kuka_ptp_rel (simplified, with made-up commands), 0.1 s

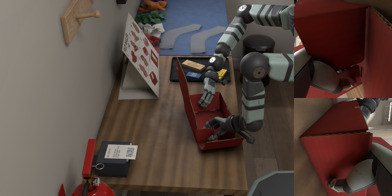R joints 75 54 69 104 1 -8 -152, 488 -91 35, 54 30 -79, -13 95 28, 30, tips 12 17 105, 18 60 105, 4 59 105, -11 58 102. L joints 107 8 -4 118 -57 42 -136, 478 124 33, 73 11 -67, -14 99 2, 13, tips 13 -24 104, 17 -49 105, 4 -49 105, -11 -50 102. Torso joints 715. Base. Camera 634 1405 1105, 5 -82 -57, -100 -3 -5

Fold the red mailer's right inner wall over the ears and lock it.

R: GRIP(26.9)
L: GRIP(8.4)
L: SET_index({index_x 0.0, index_y 1.3, index_z 0.1})
L: SET_middle({middle_x 0.0, middle_y 1.3, middle_z 0.0})
L: SET_ring({ring_x 0.0, ring_y 1.0, ring_z 0.0})
